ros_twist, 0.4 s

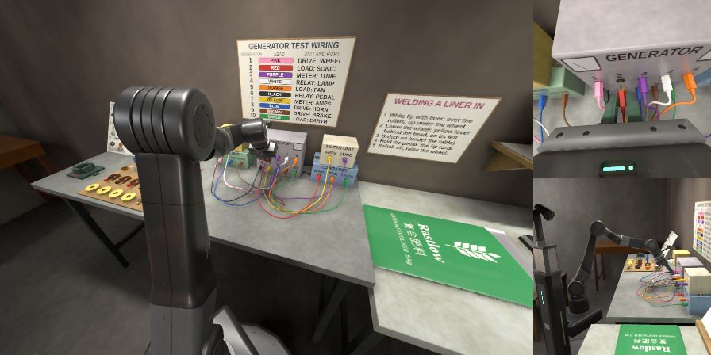R 423 -546 113, 30 -53 -79, -87 -50 0, 15. Base. Head -42 34. Camera -104 -61 500, 61 -55 -57, -67 -74 0

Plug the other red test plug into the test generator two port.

twist: {linear: {x: 0.018, y: -0.032, z: 0.000}, angular: {x: 0.00, y: 0.00, z: 0.00}}
gripper: {position: 0.000}
cmd_vel: {linear: {x: 0.000, y: 0.000}, angular: {z: 0.000}}
head: {pan: 0.00, tilt: 0.00}
